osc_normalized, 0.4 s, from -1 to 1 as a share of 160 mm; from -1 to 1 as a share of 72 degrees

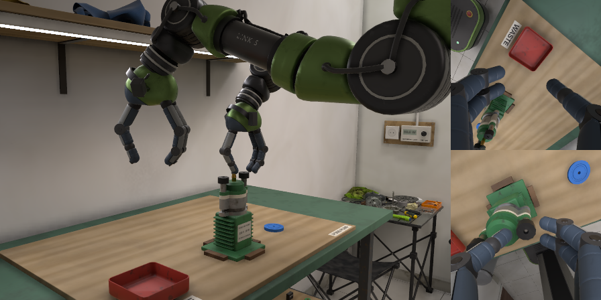R 640 -34 207, -1 -1 -100, -30 -95 1, 33, tips 0 -26 145, 12 24 146, -12 24 146. L 600 274 271, 0 0 -100, 86 50 0, 50, tips 0 34 146, 12 -33 147, -12 -33 147. Base. Camera 60 715 366, 64 -76 -12, -76 -65 0

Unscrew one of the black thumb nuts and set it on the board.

[-0.001, 0.004, -0.026, 0.001, -0.002, -0.105, 0.48, 0.000, 0.000, 0.000, 0.000, 0.000, 0.000, 0.000, 0.000, 0.000, 0.000, 0.000, 0.000, 0.000, 0.000, 0.000, 0.21, 0.000, 0.000, 0.000, 0.000, 0.000, 0.000, 0.000, 0.000, 0.000, 0.000, 0.000, 0.000]
